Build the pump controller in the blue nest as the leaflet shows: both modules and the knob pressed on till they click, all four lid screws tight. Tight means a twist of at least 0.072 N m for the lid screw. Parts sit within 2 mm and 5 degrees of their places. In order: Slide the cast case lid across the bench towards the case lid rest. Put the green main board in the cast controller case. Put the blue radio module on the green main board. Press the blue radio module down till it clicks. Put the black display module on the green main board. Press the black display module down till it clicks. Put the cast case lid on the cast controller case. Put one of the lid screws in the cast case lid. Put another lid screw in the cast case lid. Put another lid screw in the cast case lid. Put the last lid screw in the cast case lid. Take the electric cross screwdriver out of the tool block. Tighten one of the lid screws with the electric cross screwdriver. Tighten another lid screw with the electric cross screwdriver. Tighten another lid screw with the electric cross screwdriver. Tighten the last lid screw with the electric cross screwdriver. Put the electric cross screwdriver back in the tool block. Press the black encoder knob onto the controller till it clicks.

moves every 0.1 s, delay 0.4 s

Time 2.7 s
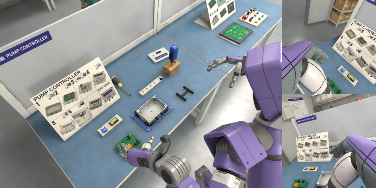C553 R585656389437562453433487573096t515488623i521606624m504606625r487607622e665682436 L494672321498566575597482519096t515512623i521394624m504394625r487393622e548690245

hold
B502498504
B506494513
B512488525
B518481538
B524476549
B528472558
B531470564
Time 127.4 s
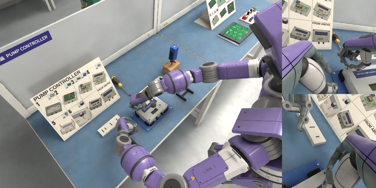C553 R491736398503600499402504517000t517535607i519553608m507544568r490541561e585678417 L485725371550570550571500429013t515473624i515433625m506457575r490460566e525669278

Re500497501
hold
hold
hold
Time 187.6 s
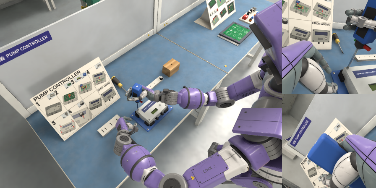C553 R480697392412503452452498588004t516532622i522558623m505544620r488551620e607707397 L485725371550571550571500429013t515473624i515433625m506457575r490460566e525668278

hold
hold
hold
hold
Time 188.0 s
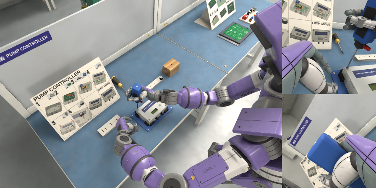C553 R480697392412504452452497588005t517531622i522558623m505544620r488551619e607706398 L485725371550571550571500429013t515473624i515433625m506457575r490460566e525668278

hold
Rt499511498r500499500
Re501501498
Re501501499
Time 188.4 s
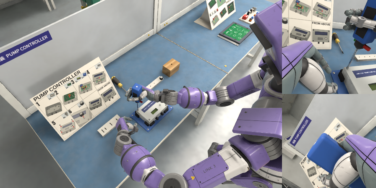C553 R480697392412504452452498588005t517531622i522558623m505544620r489551619e607706398 L485725371550571550571500429013t515473624i515433625m506457575r490460566e525668278

Re501501500
Re501500501
R501504501e501500501
Re501500501
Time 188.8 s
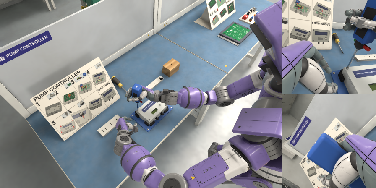C553 R480697392412504452452498588005t516531622i522558623m505544620r488551620e607706399 L485725371550571550571500429013t515473624i515433625m506457575r490460566e525668278

Ri499494499m500500501e501500502
R500504500e500500502
Re500500502
Re501500502
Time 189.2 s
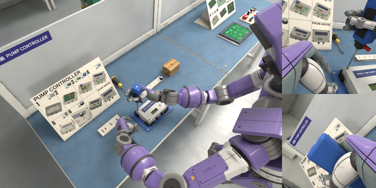C553 R480697392412503452452498588005t516531622i522558623m505544620r488551620e607706401 L485724371550571550571500429013t515473624i515433625m506457575r490460566e525668278

Re501500502
Re501500502
Re501500502
Re501500502
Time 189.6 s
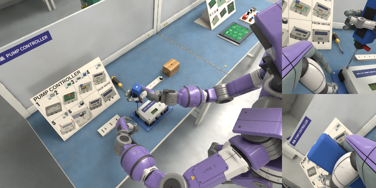C553 R480697392412504452452498588006t516531622i521558624m505544621r488551620e607705403 L485725371550571550571500429013t515473624i515433625m506457575r490460566e525668278

R500504501e501500502
Re501500502
Re501500502
R501505501e501500502
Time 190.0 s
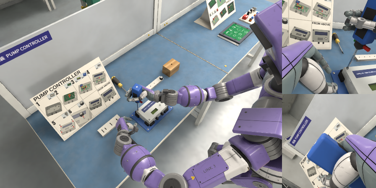C553 R480697392412504452452498588006t516531622i521558624m505544621r488551620e607705405 L485725371550571550571500429013t515473624i515433625m506457575r490460566e525668278

Re501500501
hold
Rt500512498m500499499r500499500
hold
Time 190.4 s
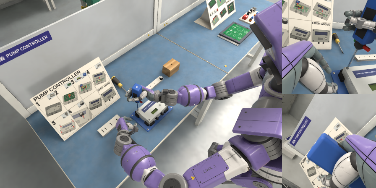C553 R480697392412504452452498588006t516531622i521558624m505544621r488551620e606704407 L485724371550571550571500429013t515473624i515433625m506457575r490460566e525668278

hold
hold
hold
hold
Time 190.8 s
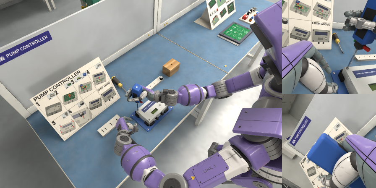C553 R480697392412504452452498588006t516530623i521558624m505544620r488552620e606703408 L485725371550571550571500429013t515473624i515433625m506457575r490460566e525668278

hold
Rt501514497
hold
hold
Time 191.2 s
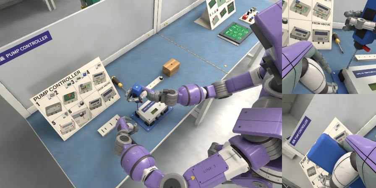C553 R480697392412504452452498588006t516530623i521558624m505544620r488552620e606703408 L485725371550571550571500429013t515473624i515433625m506457575r490460566e525668278

R500505500
hold
hold
hold
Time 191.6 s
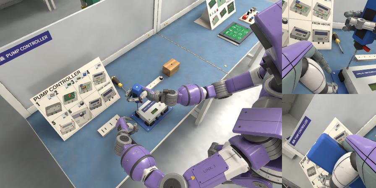C553 R480697392412504452452498588006t516530623i521558624m505544620r488552620e606704408 L485724371550571550571500429013t515473624i515433625m506457575r490460566e525668278

hold
hold
hold
R501505501
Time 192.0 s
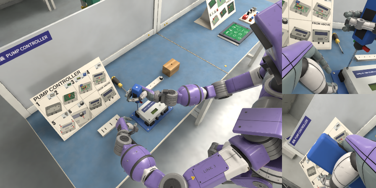C553 R480698392412504452452498588006t516530623i521558624m505544620r488552620e606703407 L485724371550571550571500429013t515473624i515433625m506457575r490460566e525668278

hold
hold
hold
hold
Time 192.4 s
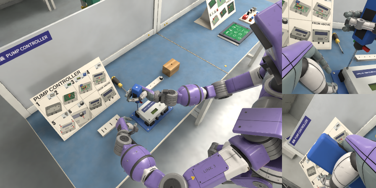C553 R480698392412504452452497588006t516530623i521558624m505544620r488552620e606704407 L485724371550571550571500429013t515473624i515433625m506457575r490460566e525668278

hold
hold
hold
Rt499513497i499494498m500501500
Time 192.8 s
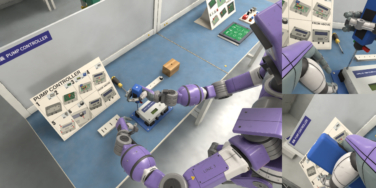C553 R480698392412504452452497588006t516530623i521558624m505544620r488552620e606704407 L485724371550571550571500429013t515473624i515433625m506457575r490460566e525668278

hold
hold
hold
hold
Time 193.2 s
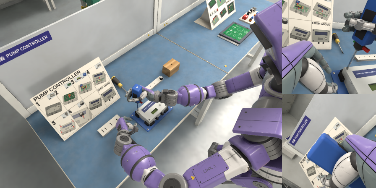C553 R480698392412504452452498588006t516530623i521558624m505544620r488552620e606704407 L485724371550571550571500429013t515473624i515433625m506457575r490460566e525668278

R501505501
hold
hold
hold
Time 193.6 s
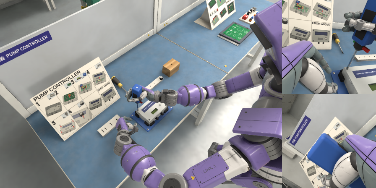C553 R480698392413504451451498587005t516531622i521557623m505545620r488552620e606704407 L485724371550571550571500429013t515473624i515433625m506457575r490460566e525668278

hold
hold
hold
hold
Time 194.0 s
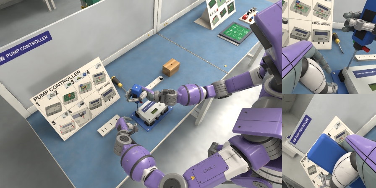C553 R480698392413504450450498587005t516531622i521558623m505545620r488552620e606703408 L485725371550571550571500429013t515473624i515433625m506457575r490460566e525668278

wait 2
R501504501499501500500
R501504501499499500500
R502503500499497501500
R502502500499496501500
R501502500499495500500
R501501499499494500500
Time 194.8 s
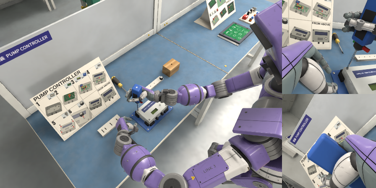C553 R480698392414504449449498586005t516531622i521558623m505545620r488552620e606703409 L485724371550571550571500429013t515473624i515433625m506457575r490460566e525668278

R501501499499495500500
R501500500499496500500
hold
hold
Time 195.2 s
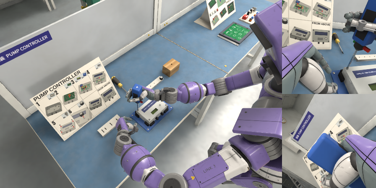C553 R481698391418504443443498582005t516531622i521558623m505545620r488552620e607701414 L485724371550571550571500429013t515473624i515433625m506457575r490460566e525668278

R500498499
R500496499
R500494500
R500494500t502512498i500495498m500499500
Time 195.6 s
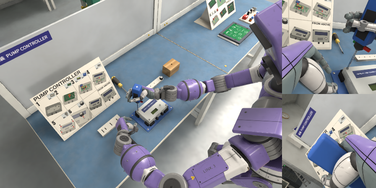C553 R481698391421503439439499579005t515531622i521557623m505545620r488552620e607701415 L485724371550571550571500429013t515473624i515433625m506457575r490460566e525668278

R500495500
R500495500501500500500
hold
hold
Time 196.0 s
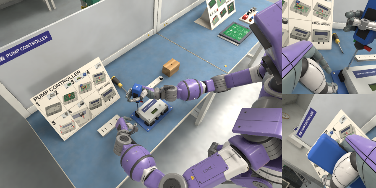C553 R481696391421503439439499579005t515531622i520557623m505545620r488552620e606700416 L485724371550571550571500429013t515473624i515433625m506457575r490460566e525668278

hold
R501494499500500500500
R503489497i500497500
R509490490500502499500
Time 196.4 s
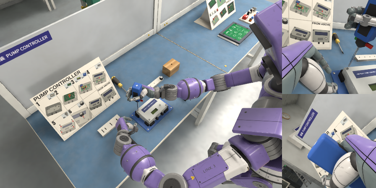C553 R481695391421503439439498579005t515530623i521557622m505544620r488552620e606700417 L485724371550571550571500429013t515473624i515433625m506457575r490460566e525668278

R517495483500505499500
R523499476501507499500
R526499473501507500500
R524499475500506500500e515517478
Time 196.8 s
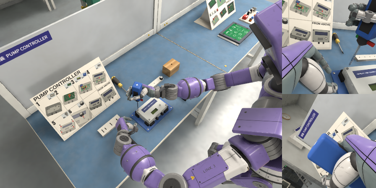C553 R482692390420502440440498580006t515530623i521558623m505544620r488552620e607700418 L485724371550571550571500429013t515473624i515433625m506457575r490460566e525668278

R520501479500506499500e512513481
R512505487e508508487
R505507494500501500500e505504492
R501506498e503502496
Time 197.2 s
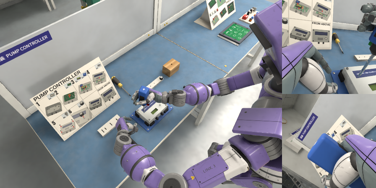C553 R492691380415503448448498585006t515530623i521558624m505544620r488552620e614707410 L485725371550571550571500429013t515473624i515433625m506457575r490460566e525668278

Re500500499
R500500500
hold
hold
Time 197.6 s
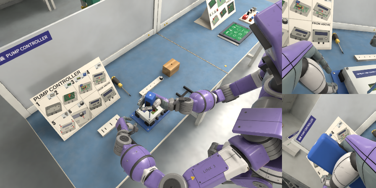C553 R497693376413504452452499587006t515530623i521558624m505544620r488552620e617710405 L485724371550571550571500429013t515473624i515433625m506457575r490460566e525668278

R501502500
R501505500
R501505501
R501504500
R500503500
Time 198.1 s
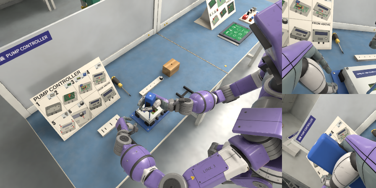C553 R497694376413503451451499587006t515530623i521558624m505544620r488552620e617710405 L485725371550571550571500429013t515473624i515433625m506457575r490460566e525668278

R500503500
R500503500
R500504500
R500505500
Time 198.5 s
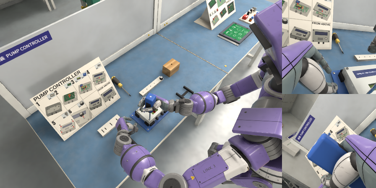C553 R497696376413503451451499587006t516530623i521558624m505544620r488552620e618710405 L485725371550571550571500429013t515473624i515433625m506457575r490460566e525668278

R500506500500501500500
R500506501
R500506501
hold
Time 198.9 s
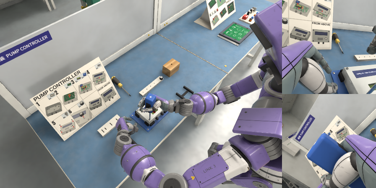C553 R497696376413504451451498587006t517530623i521558624m505544620r488552620e618710404 L485725371550571550571500429013t515473624i515433625m506457575r490460566e525668278

hold
hold
hold
hold
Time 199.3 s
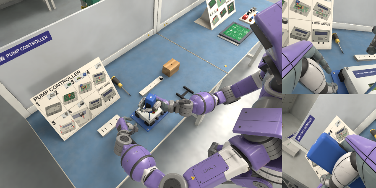C553 R497697376412504452452498588006t517530623i521558624m505544620r488552620e618711404 L485725371550571550571500429013t515473624i515433625m506457575r490460566e525668278

Rt498513497i500495498
hold
hold
R500502500e501500501
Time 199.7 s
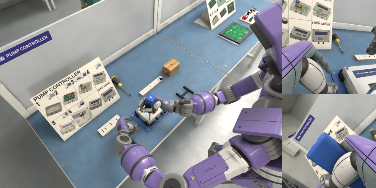C553 R497697376412504452452498588006t517530623i521558624m505544620r488552620e618711404 L485725371550571550571500429013t515473624i515433625m506457575r490460566e525668278

R500500500e500500502
R500497501e500500501
R501495500e500500501
hold
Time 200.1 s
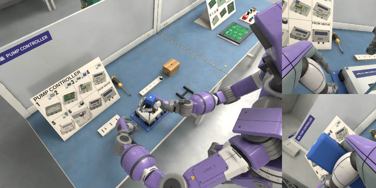C553 R497697376412505452452498588005t516531623i521557623m505544620r488552620e618710405 L485725371550571550571500429013t515473624i515433625m506457575r490460566e525668278

R501499498
hold
hold
hold
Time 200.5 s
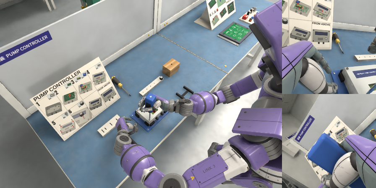C553 R497696376412504452452498588005t515531623i521557623m505544620r488552620e618710405 L485724371550571550571500429013t515473624i515433625m506457575r490460566e525668278

R500500501
R500501501
R500502501
R500502500
R500502500
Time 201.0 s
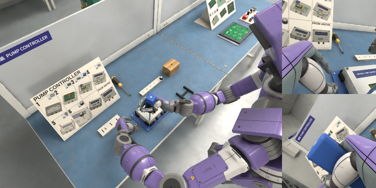C553 R497696376412503452452498588005t515531623i521557623m505544620r488552620e618711405 L485724371550571550571500429013t515473624i515433625m506457575r490460566e525668278

R500502500
hold
hold
R500501500t501512497i500497500m500499499
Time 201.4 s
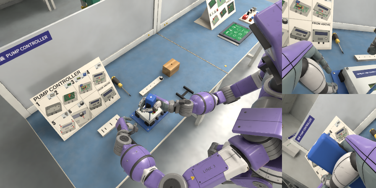C553 R497697376412503452452498588005t515531623i521557623m505544620r488552620e618711404 L485725371550571550571500429013t515473624i515433625m506457575r490460566e525668278

R500503500
R500504500
R500505500
R500505500
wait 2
Rm500501501
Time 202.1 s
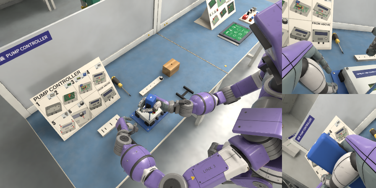C553 R497697376412503452452498588005t517531622i522559624m505544619r488552620e618711404 L485724371550571550571500429013t515473624i515433625m506457575r490460566e525668278

hold
R500505501
hold
hold
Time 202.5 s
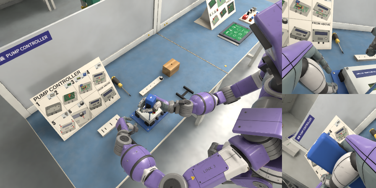C553 R497697376412504452452498588005t517531622i522559624m505544619r488552620e618711404 L485725371550571550571500429013t515473624i515433625m506457575r490460566e525668278

hold
hold
Rt498511498m500499499
hold
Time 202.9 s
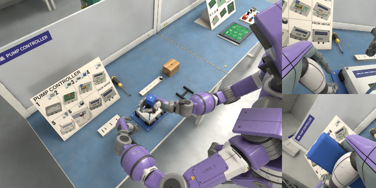C553 R497697376412504452452498588005t517531622i522559624m505545620r488552620e618711404 L485725371550571550571500429013t515473624i515433625m506457575r490460566e525668278

R501505500
hold
hold
R500505501
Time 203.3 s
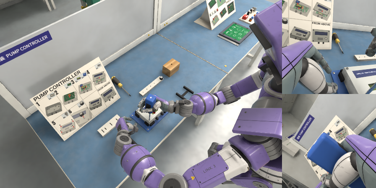C553 R497698376412504452452498588006t517531622i522559624m505544620r488552620e618711404 L485725371550571550571500429013t515473624i515433625m506457575r490460566e525668278

Rt499513497i499494498
hold
hold
hold
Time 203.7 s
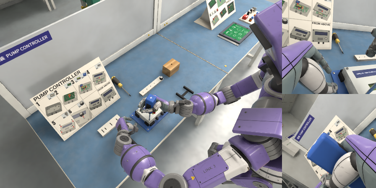C553 R497698376412504452452498588006t516530623i522559624m505544620r488552620e618711404 L485724371550571550571500429013t515473624i515433625m506457575r490460566e525668278

hold
hold
R500505500
hold
